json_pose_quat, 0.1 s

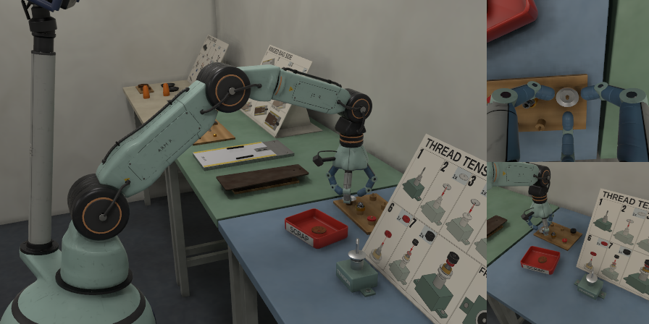R 580 -166 27, -1 0 -100, 82 57 -1, 44, tips 0 -30 132, 26 15 133, -26 15 133. Base. Camera -444 -1064 661, 56 74 -36, 79 -62 -5
{"arm": {"position": [0.580, -0.166, 0.027], "rotation": [0.005, -0.465, -0.886, 0.001], "gripper": 0.044, "thumb": [0.000, -0.030, 0.132], "index": [0.026, 0.015, 0.133], "middle": [-0.026, 0.015, 0.133]}, "base": [0.000, 0.000, 0.000]}

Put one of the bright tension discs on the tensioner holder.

{"arm": {"position": [0.580, -0.166, 0.023], "rotation": [0.003, -0.464, -0.886, 0.001], "index": [0.025, 0.015, 0.133]}}
